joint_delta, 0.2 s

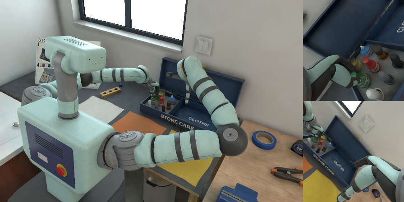R joints 94 90 -52 121 -124 102 -156, 460 -267 286, 0 0 -100, 100 0 0, 81, tips 13 -10 103, 18 89 104, 3 90 105. L joints 85 31 -63 76 73 -84 79, 637 20 82, 3 0 -100, -99 17 -3, 11, tips 13 -26 104, 18 -49 105, 2 -51 105. Torso joints 231. Base. Camera -350 -564 849, 70 43 -57, 54 -84 3

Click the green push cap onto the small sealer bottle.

R500501501502501500500500 L502501501503503495502489t501478492i499512495m502512495
